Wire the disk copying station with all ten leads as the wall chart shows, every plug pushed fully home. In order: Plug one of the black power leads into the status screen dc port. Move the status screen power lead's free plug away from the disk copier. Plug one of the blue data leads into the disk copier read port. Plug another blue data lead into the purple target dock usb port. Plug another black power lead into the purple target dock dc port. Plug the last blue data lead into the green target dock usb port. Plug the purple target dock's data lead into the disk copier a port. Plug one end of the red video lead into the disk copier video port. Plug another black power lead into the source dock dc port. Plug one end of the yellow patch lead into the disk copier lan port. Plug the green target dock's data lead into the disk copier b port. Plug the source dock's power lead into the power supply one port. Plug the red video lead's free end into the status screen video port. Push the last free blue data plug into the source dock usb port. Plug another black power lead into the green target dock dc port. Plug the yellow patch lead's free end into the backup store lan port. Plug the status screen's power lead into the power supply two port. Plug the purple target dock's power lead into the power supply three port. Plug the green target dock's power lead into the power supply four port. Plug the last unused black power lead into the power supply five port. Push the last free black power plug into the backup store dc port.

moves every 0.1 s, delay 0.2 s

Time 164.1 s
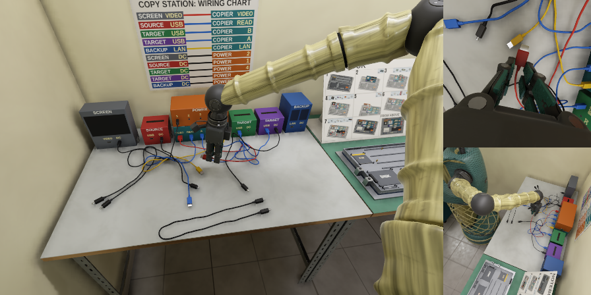C540 R489633397491600503528500596019e594518359 E482540

R433499493500534501500e422482501
R432500492500530501500e424489499
R432499492501526500500e427494497
R432499492501521500500e430498494
R432499492500517501500e434503493
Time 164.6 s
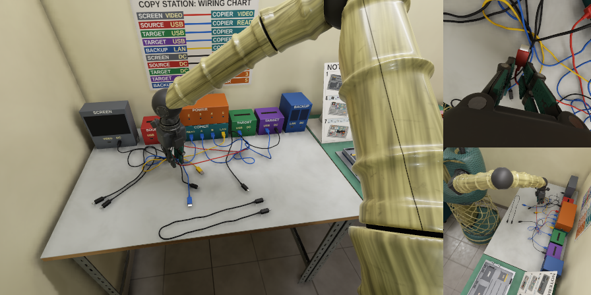C540 R453633393494600508581500559019e553507362 E482540

R432500492500514501500e437507492
R433500492501512501500e440511491
R436500492501511501500e444513490
R441500494501510501500e450515490
R448501499501508501500
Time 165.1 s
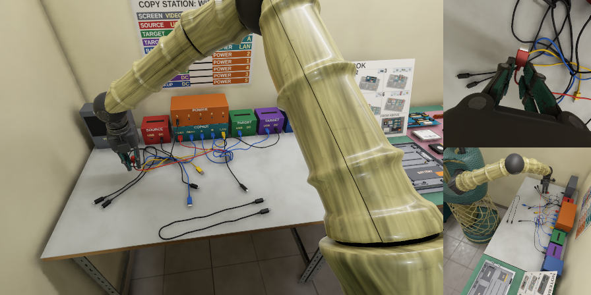C540 R417633389498600509595499531019e517510358 E482540

R456504506500506501500
R463505514500505501500
R470508522501504501500e474528502
R476510527501503501500
R484512532
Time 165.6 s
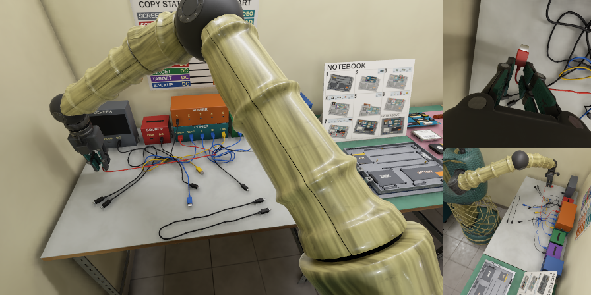C540 R390634390499600509599500517019e494520354 E482540

R491511532
R496510528
R498507522501501500500
R498504514e498513504
R499502507e500508503
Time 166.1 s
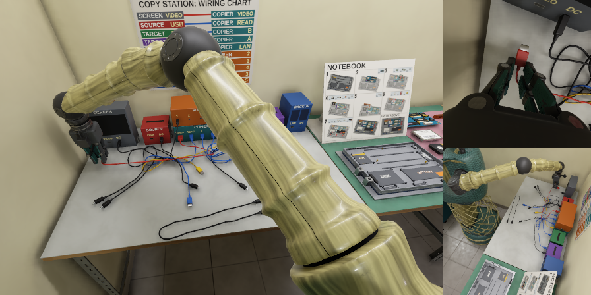C540 R382640405499600509599500515019e485535356 E482540

R500501503
hold
hold
hold
hold
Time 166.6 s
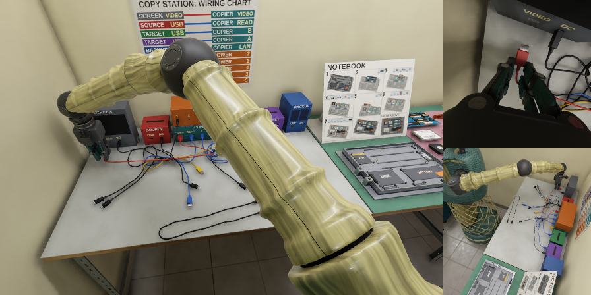C540 R382642410499599510599500514019e485539357 E482540

R500499500
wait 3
R500500500500500500490
R499500503
R499500507
R498500513
R497500517499501501500
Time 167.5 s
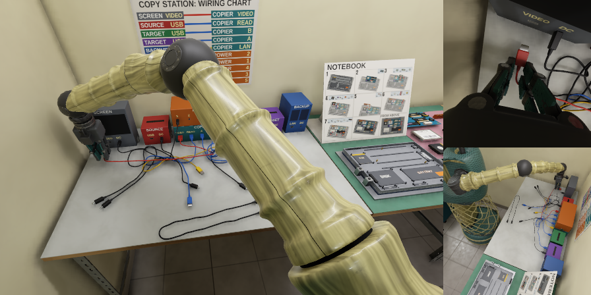C540 R382642411499599510599500514019e484540357 E482540

R496500517
R497500514
R498500510
R498499508
R499499507
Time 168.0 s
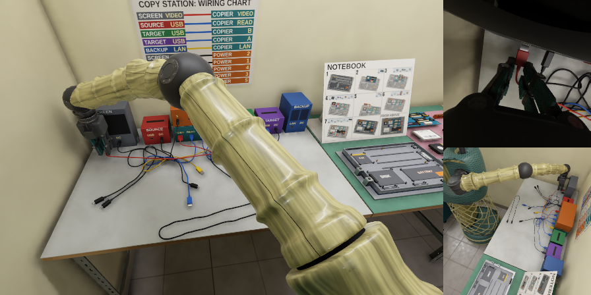C540 R381642418498600509599501513019e482546358 E482540

R499500508502500501500
R499500508
hold
hold
R499500504
R500500500
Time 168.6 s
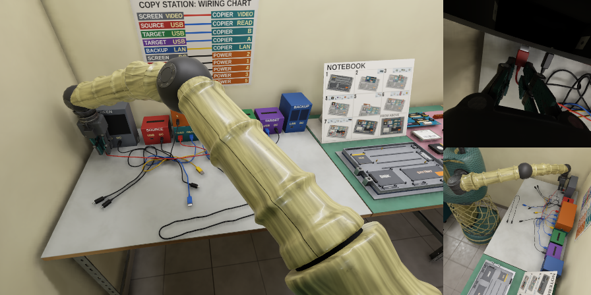C540 R380642419499600508599500513018e481548358 E482540

R501500496
R501499492
R500499492
hold
hold
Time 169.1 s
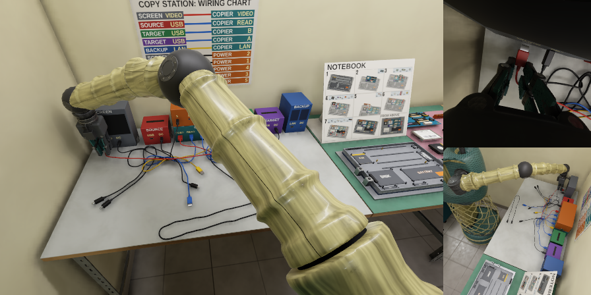C540 R381642417498599510599501513018e482544358 E482540

hold
R500499501
R500499502499499499500
R500499505
R500500506
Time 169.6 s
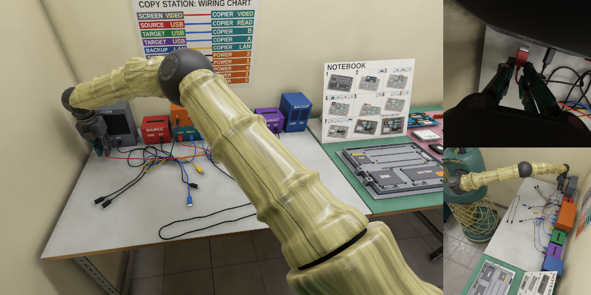C540 R381642417498599510599501513018e482544358 E482540

R500499507
R499499506e500507502
R499500506
R499501506501500501500
R499501505
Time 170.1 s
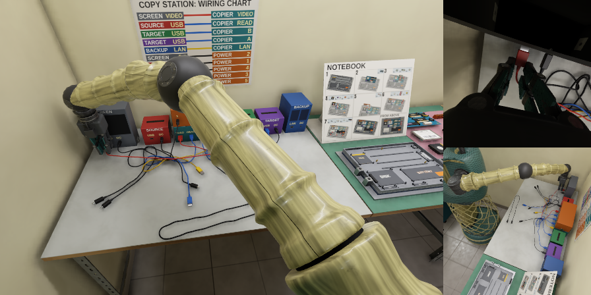C540 R380642419499600508599500514019e481547358 E482540

hold
hold
R499501505
R499501506
R499501508
R499501510
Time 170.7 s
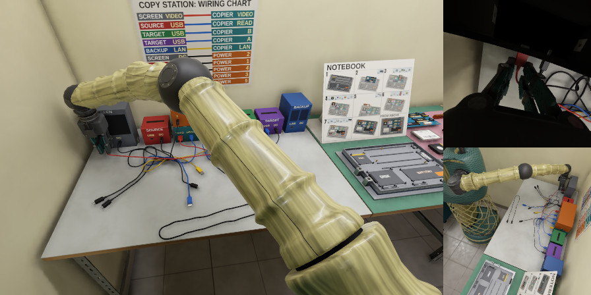C540 R380642420499600508599500514018e481548358 E482540

R498502510502500500500
R499502508502500500500
hold
hold
R499501506
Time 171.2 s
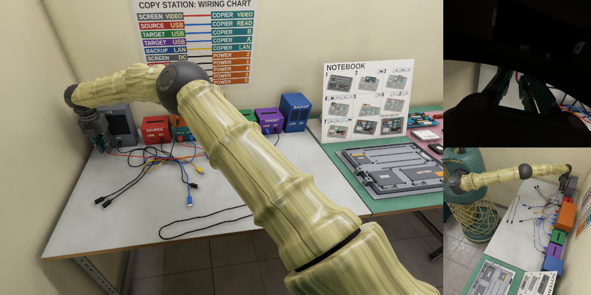C540 R380642421499600509599500514018e480550358 E482540

R499501503501500500500
R499501501
R500501499500500500513
hold
R499501499
hold
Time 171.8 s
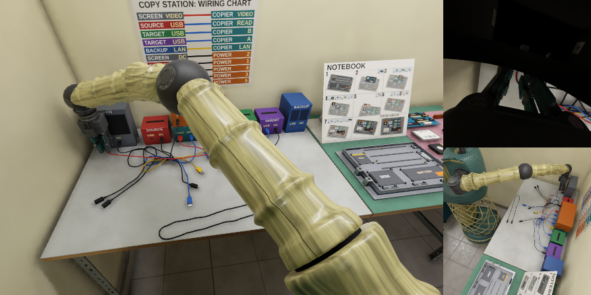C540 R380642421499600509599499514019e480549358 E482540

R500499499
R500495498
R501488496
R503479491
R504472487500499500500
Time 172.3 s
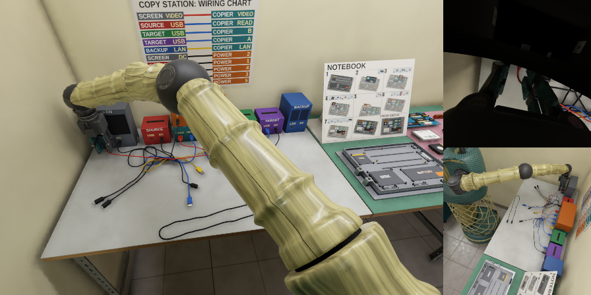C540 R380641420499600508599499514032e480548357 E482540

R507469483500495500500e516471500
R511473481500491500520
R516482482499485500500
R520490484499480500500
R526497484499474499500
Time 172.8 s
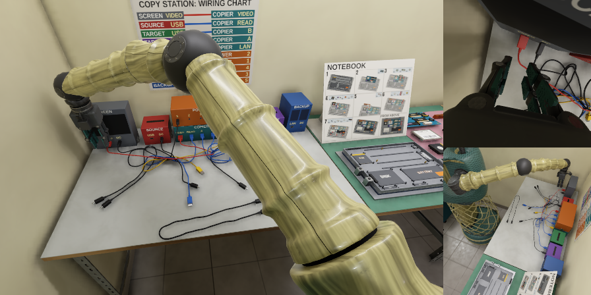C540 R383628413499600509598500521034e488534357 E482540

R531499483499469499500e541486513
R537500480499463500500e549490517
R541499478499459500500e554492517
R544499476499456499500e555495515
R545500475499455499500e555499514
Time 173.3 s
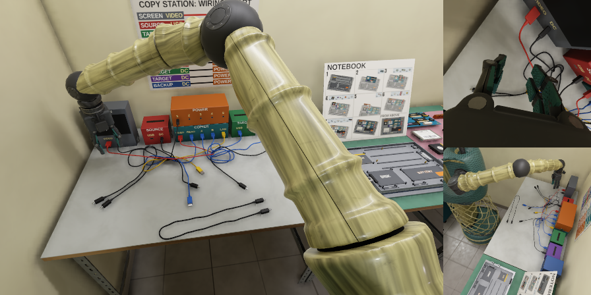C540 R398625404495600507575499566052e508524363 E482540

R545501475499454499500e555503513
R546501475498454499500e553506512
R546500475498454499500e552508510
R546500475499454499500e550510508
R546501475499454499500e548511505
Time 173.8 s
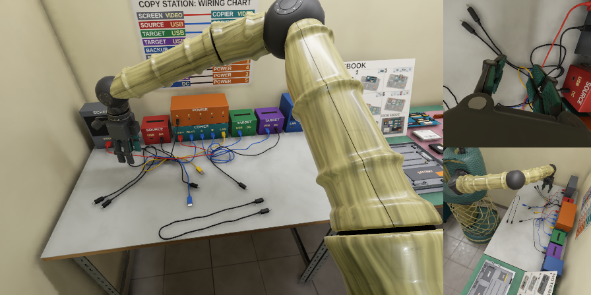C540 R422625391492600501501499600052e537523369 E482540

R545501475499454499500e546511503
R546501475499453498500e545511502
R545500475499454499500e543511500
R543500477500457499500e541510498
R540500479500460499500e537510497
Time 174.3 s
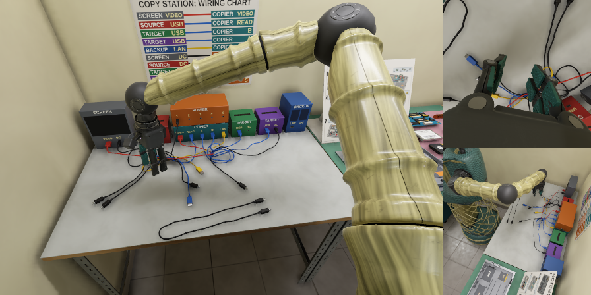C540 R446625377495600495425499567052e563528372 E482540

R535500481499465499500e531509497
R530501484499470498500e526507497
R523501488500476499500
R518501490500481499500
R512500493499488499500
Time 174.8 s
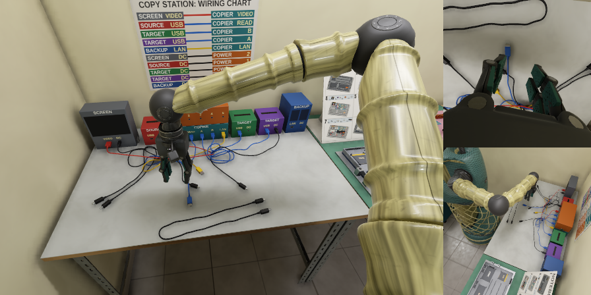C540 R466625366499600493400499503052e582533370 E482540

R507500496499493499500
hold
R501500500500499500500
hold
hold
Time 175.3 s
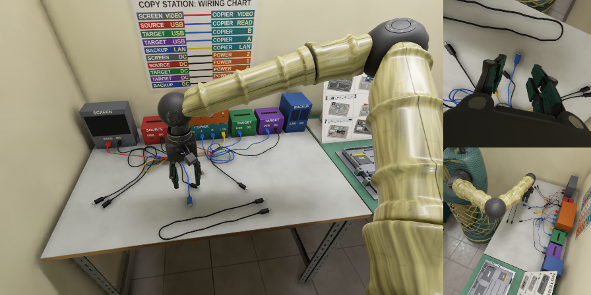C540 R472625363501600493402500482052e587533369 E482540

R499505500500500500474
R499513502e497507503
R499524505e495514506
R499533507e493518508
R498536506e492518508
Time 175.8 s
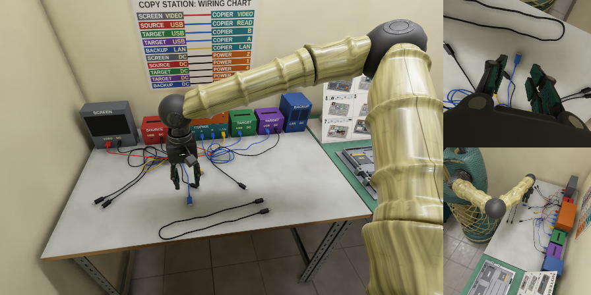C540 R472627364501600493402500481038e587534369 E482540

R498534505e493516507
R499528502e494515506
R500521500
R500513500
R500508500500501500500
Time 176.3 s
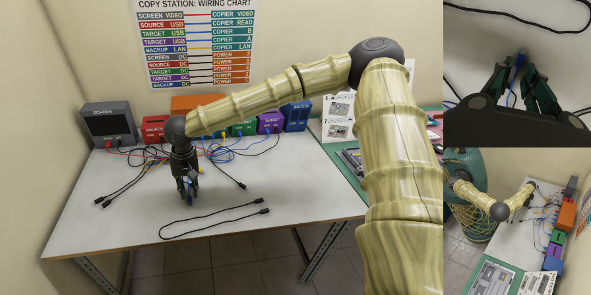C540 R472645366501600493402500482026e583543373 E482540

hold
hold
R500502500500500500486
hold
hold
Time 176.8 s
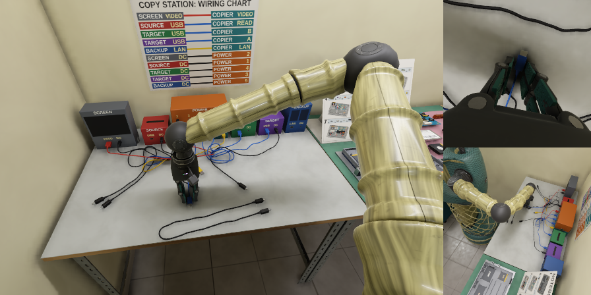C540 R472649367501600493402500482026e582545374 E482540

hold
R500498500
R500492500500500499496
R499482501500501499500e503492497
R498472501500503500500e505488495
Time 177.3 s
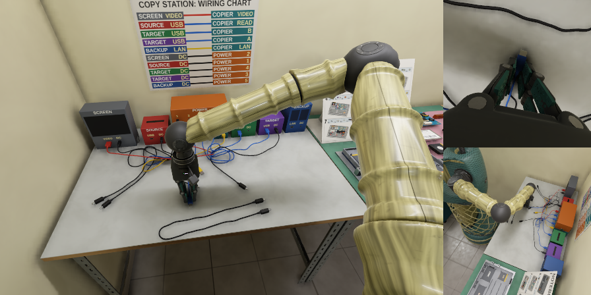C540 R472648367501600493402500482015e583545374 E482540

R496470504500508500500e503486495
R492476507500513500500e499488497
R489487511500519500500e494492499
R486495514500525500500e490494501
R484499517500532500500e487495502
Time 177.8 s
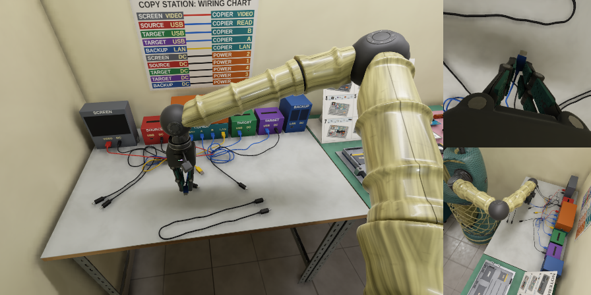C540 R469635369500600493400500497015e584539372 E482540

R481500520500537500500e484495502
R478500523501541500500e481493502
R477500525501545501500e479491501
R476500526501547501500e477491501
R476500526501548500500e475491501
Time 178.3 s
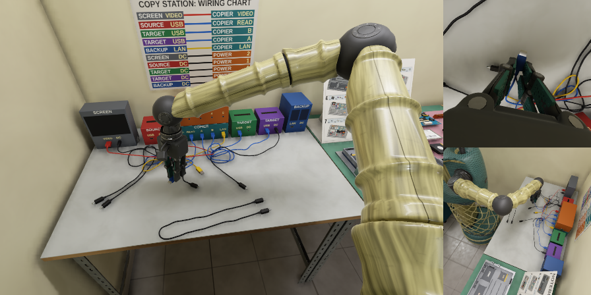C540 R460635379496600494419501559015e576536373 E482540

R476499526501548500500e473490500
R476499526501547500500e471489499
R476499526501547501500e469489498
R476499526501547500500e467490498
R476500526501548500500e466491497
